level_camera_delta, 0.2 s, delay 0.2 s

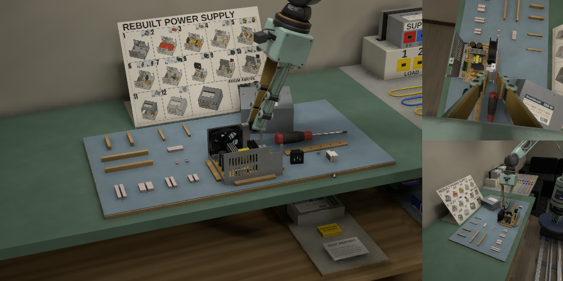R 95 712 1486, -33 94 -10, -28 1 96, 25. Base. Camera 816, -2 46 89, 100 3 0

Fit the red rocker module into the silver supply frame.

R501528501500500500494 B500500500
